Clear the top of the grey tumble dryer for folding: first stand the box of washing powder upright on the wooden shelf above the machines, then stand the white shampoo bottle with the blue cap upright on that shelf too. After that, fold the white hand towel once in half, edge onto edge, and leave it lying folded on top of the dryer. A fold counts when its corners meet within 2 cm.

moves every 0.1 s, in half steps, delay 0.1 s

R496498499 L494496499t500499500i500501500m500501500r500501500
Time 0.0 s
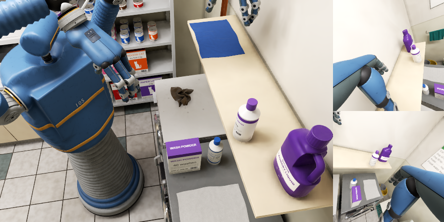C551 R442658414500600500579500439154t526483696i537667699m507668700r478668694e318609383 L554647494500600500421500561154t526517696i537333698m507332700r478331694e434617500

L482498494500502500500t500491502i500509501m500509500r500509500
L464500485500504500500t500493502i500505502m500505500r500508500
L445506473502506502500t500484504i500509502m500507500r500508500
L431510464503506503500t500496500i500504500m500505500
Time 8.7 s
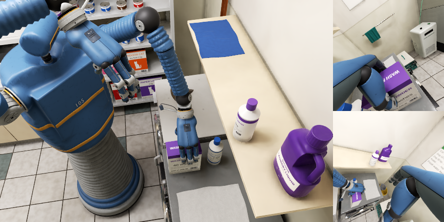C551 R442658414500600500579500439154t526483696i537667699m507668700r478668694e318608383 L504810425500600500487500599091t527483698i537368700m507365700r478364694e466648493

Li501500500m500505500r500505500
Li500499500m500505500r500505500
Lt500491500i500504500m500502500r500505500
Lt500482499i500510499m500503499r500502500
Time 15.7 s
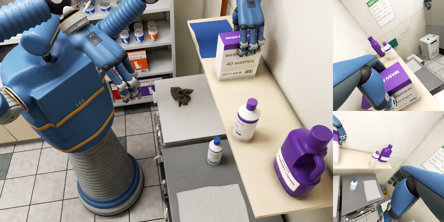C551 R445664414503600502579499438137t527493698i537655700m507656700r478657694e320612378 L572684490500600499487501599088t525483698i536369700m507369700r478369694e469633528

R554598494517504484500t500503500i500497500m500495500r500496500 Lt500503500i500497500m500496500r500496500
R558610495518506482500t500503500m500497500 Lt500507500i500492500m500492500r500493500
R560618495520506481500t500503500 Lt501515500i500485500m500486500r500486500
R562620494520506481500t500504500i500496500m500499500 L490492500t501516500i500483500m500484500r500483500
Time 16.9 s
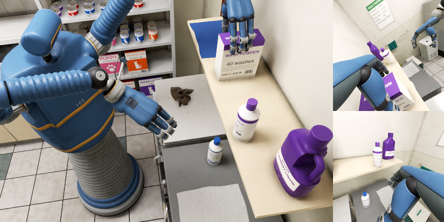C551 R479721412533590530572497431128t527498698i537651700m507652700r478653694e340629362 L555673487501600499486501599127t526502698i536349700m507349700r478348694e450618525

R562626494520508477500 L361476482e389440477
R565624496520508477500 L358492486e386448476
R565626496518508478500e593632447 L361516492e391462459
R567626498518508480500e590650443 L366538497e398474447
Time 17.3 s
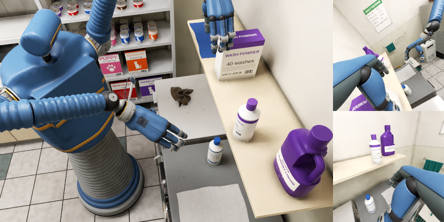C551 R491741412543582538569497428128t527498698i537651700m507652700r478653694e353644355 L533671485502600499486501599127t526502698i536349700m507349700r478348694e427606522

R567626496520508479500 L373558499
R567626496520508477500 L380572502
R564626494522508477500 L388584504
R562628493522510477500 L399594508
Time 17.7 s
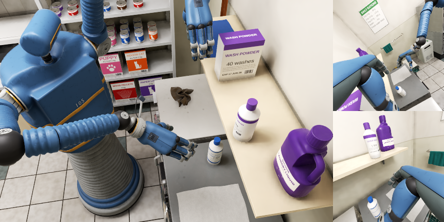C551 R501758412551574544567498426128t527498698i537651700m507652700r478653694e362662349 L516680485502600499486501599127t526502698i536349700m507349700r478348694e412603517

R559630491522510477500e544708468 L414606511
R556632492520510477500e534708478 L433616513
R552636493520508479500e526710488 L454626516
R548636496518508480500 L471632517e542508497
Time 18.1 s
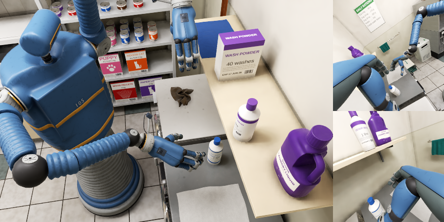C551 R513781411561561550564499423128t527498698i537651700m507652700r478653694e371699343 L502700487501600499486501599127t526502698i536349700m507349700r478348694e402602514

R553630507517508482500 L482634518e562508501
R558618520515508482500 L488634519e572510503
R563600533 L490632521e579516497
R562580540 L490634521e585530469
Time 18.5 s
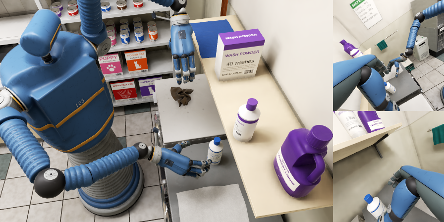C551 R523801414567551554563500422128t527498698i537651700m507652700r478653694e375726348 L501723490500600499487501599127t526502698i536349700m507349700r478348694e410603515

R556558541 L492634520e590536464
R547540535 L492634518e596538473
R529524522 L492634518e603538494
L492632520e608540507
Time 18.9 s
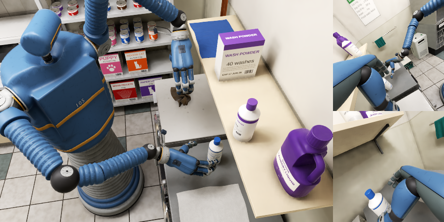C551 R532810420568550554562500421128t527498698i537651700m507652700r478653694e381735357 L500746493500600499487501599127t526502698i536349700m507349700r478348694e423608512

L492626518e607542511
L492618518e605546514
R498496498 L493604516e595546514
L493588514e585544514
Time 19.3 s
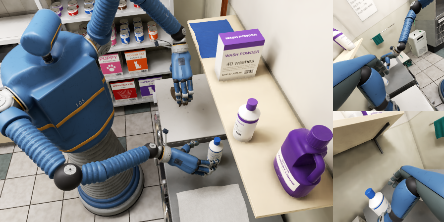C551 R533810421569550553561500421128t527498698i537651700m507652700r478653694e382735358 L500766496499600500487500599127t526502698i536349700m507349700r478348694e439614515

L494570510e570538511
L493554508
L495532505
hold
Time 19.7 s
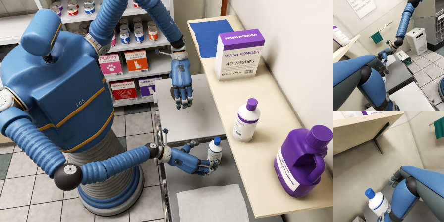C551 R533810421569550552561500421128t527498698i537651700m507652700r478653694e382735358 L499777498500600500487500599127t526502698i536349700m507349700r478348694e447618517

hold
hold
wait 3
R496494501
hold
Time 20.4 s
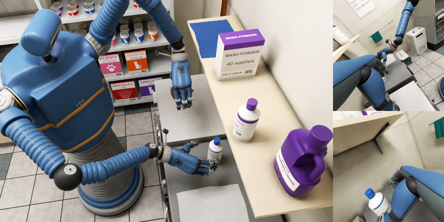C551 R533810421569550553561500421128t527498698i537651700m507652700r478653694e382735358 L499777498500600500487500599127t526502698i536349700m507349700r478348694e448618518

R494494499 L496496499
hold
R496496499
hold
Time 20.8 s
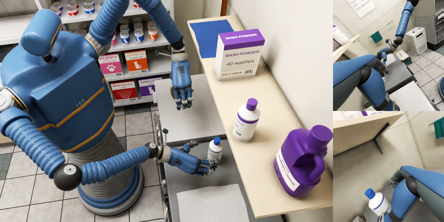C551 R533810420569550553561500421128t527498698i537651700m507652700r478653694e382735357 L499777498500600500487500599127t526502698i536349700m507349700r478348694e448618518

hold
R513508513t500502500i500498500m500498500r500498500 Lt500493500i501506500m500507500r500508500
R528520527 Lt500488500i501511500m500511500r500512500
R546534541i500499500r500498500 Lt500489500i500511500m500511500r500512500
R555542547500502500500 Lt500489500i500511500m500512500r500512500
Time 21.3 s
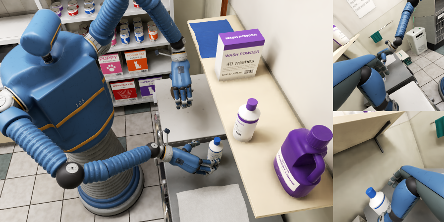C551 R537813424568550553561500421124t527500698i537650700m507650700r478651694e385737362 L499777498500600500487500599107t526491698i537359700m507359700r478359694e448618518

R557542547 Lt500490500i500511500m500512500r500512500
R553538544 Lt500490500i500511500m500512500r500512500
R543532538 Lt500491500i500511500m500513500r500512500
R533524530 Lt500490500i500512500m500513500r500512500
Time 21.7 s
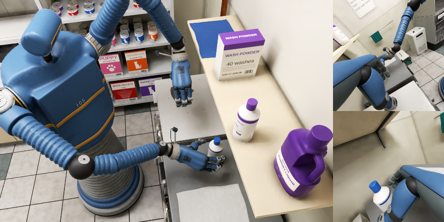C551 R546820431568550554562500421124t527500698i537650700m507650700r478651694e392743375 L500777498500600500487500599080t526479698i537373700m507375700r478375694e448618517

R518514518 Lt500491500i500512500m500511500r500511500
R508506508 Lt500491500i500506500r500505500
Lt500497500i500501500m500501500r500503500
Lt500496499i500504499m500503499
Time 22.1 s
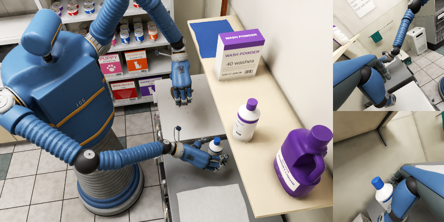C551 R549822433569550553561500421124t527500698i537650700m507650700r478651694e394745380 L499777498500600500487500599059t526469698i537383700m507385700r478385694e448618517

Lt500498500i500503500m500501500
Lt500499500i500501500m500501500
Lt501491499i500504499m500502499
Rt500507500i500495500m500495500r500495500 Lt500498500i500502500m500501500
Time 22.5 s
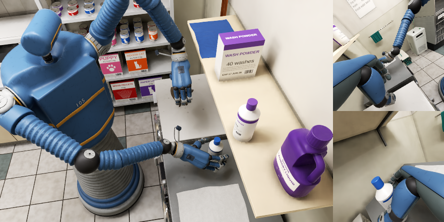C551 R549822433569550552561500420124t527500698i537650700m507650700r478651694e394745380 L499777498500600500487500599055t526467698i537386700m507386700r478386694e448618517

Lt500492499i500505499m500502499
Rt500507500i500495500m500495500r500495500 Lt499502501i500498501m500498501
Rt499506500i500495500m500495500r500495500 Lm500498500
Rt499506500i500495500m500495500r500495500
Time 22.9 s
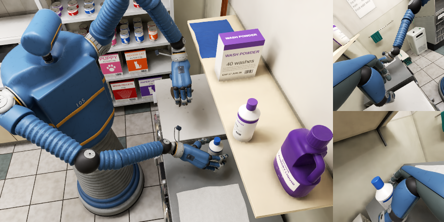C551 R549822433569550552561500420111t527507698i537644700m507644700r478645694e394745380 L499777498500600500487500599049t526462698i537388700m507387700r478386694e448618517

Rt500506500i500495500m500495500r500495500 Lt500501500i500499500
Rt500505500i500495500m500495500r500495500
Rt500505500i500495500m500495500r500495500
Rt500505500i500495500m500495500r500495500
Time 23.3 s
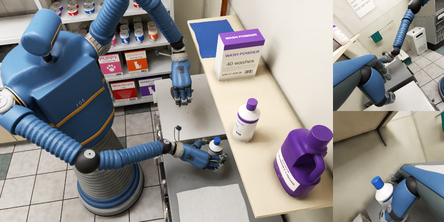C551 R549822433569550552561500420097t526514698i537637700m507638700r478638694e394745380 L499777498500600500487500599052t526464698i537386700m507386699r478386694e448618517

Rt500505500i500495500m500495500r500495500
Rt500504500i500495500m500495500r500495500
Rt500504500i500495500m500495500r500495500
Rt500504500i500495500m500495500r500495500
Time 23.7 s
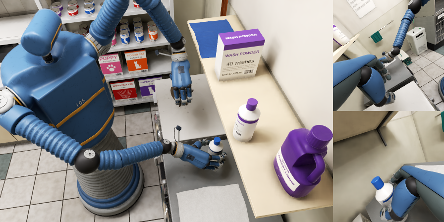C551 R549822433569550552561500420084t526520698i537630700m507631700r478631694e394745380 L499777498500600500487500599052t526464698i537386700m507386699r478386694e448618517

Rt500504500i500495500m500495500r500495500
Rt500503500i500495500m500495500r500495500
Rt500499500i500495500m500495500r500495500
Ri500495500m499500500r500495500
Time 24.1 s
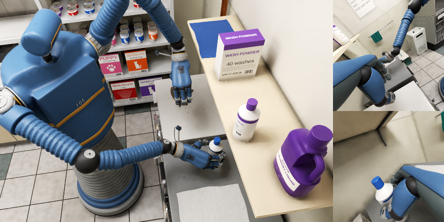C551 R549822433569550552561500420076t526523698i537625700m507626700r478626694e394745380 L499777498500600500487500599052t526464698i537386700m507386699r478386694e448618517

Ri501500500m500499500r500495500
Rt500510500i500497500m500498500
Rt501519499i500492499m500494499
Rt501524497i500487498m500492498
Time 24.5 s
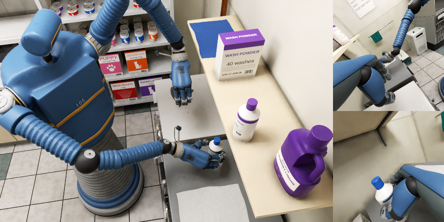C551 R549822433569550552561500420073t526525698i537623700m507625700r478620694e394745380 L499777498500600500487500599052t526464698i537386700m507386699r478386694e448618517

Rr500499500
Rt501523497i500485498m500490498r500496500
Rr500496499
R496484499
R496468499t501523496r500497499
R490444500e503472487
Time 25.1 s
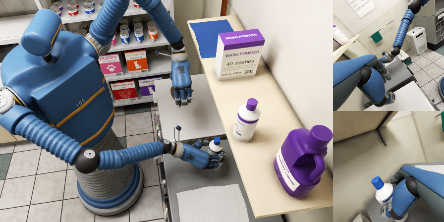C551 R549822433569550552560500420070t525526698i537621700m507623700r478618693e394745380 L500777498500600500487500599052t526464698i537386700m507386699r478386694e448618517

R482418500
R462402496
R437398493
R417398494t504524497
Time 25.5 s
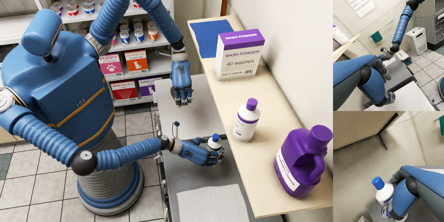C551 R546811433570550551560500420070t525526698i537621700m506623700r478618693e393739375 L499777498500600500487500599052t526464698i537386700m507386699r478386694e448618517

R402402493
R399398496e456436422
R403390497
R416380500
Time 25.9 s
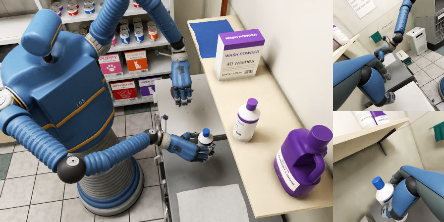C551 R529794432570550551559499419070t525526698i537621700m506623700r478618693e385724358 L499777498500600499487500599052t526464698i537386700m507386699r478386694e448618518

R431370501
R449362503
R464356506e478402474
R477352507
